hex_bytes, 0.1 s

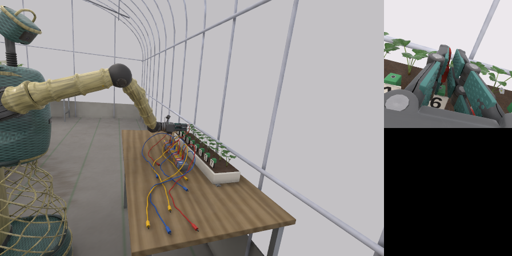R -23 332 1435, 94 1 35, 35 1 -94, 10. Base. Camera 498, 2 23 97, 100 -10 0

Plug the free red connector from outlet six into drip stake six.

7E87FA80E7FE7F67E6FF0800800800
